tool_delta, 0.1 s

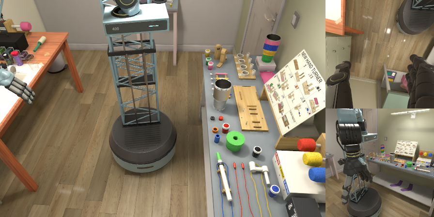R -776 797 891, 0 100 0, 99 0 11, 152, tips 0 -92 176, 30 90 178, 0 90 178, -30 90 178. Base. Camera 1132, -2 70 71, 100 3 0

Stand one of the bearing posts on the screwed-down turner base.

R500501500500500500500 B517501565
